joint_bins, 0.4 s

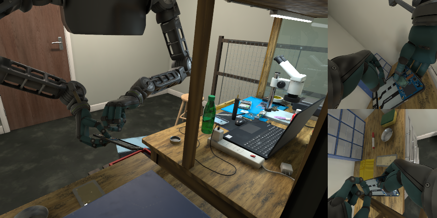R joints 52 50 -124 122 -32 -71 -126, 363 -125 169, 70 69 -21, 40 -62 -68, 0, tips 20 42 123, 21 56 126, 5 52 125, -11 48 119. L joints 10 24 -62 107 -26 -18 34, 398 -118 205, 52 -41 -75, -35 70 -63, 0, tips 18 -40 106, 19 -53 108, 7 -44 66, -10 -42 59. Torso joints 508. Base. Camera 937 -266 516, -79 48 -39, 51 86 4

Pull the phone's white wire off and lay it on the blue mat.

128 128 128 128 128 128 128 0 128 128 128 128 128 128 128 128 128 128 128 128 150 136 113 120 160 137 135 2 128 132 129 127 124 129 127 129 134 128 129 133 128 128 128 128
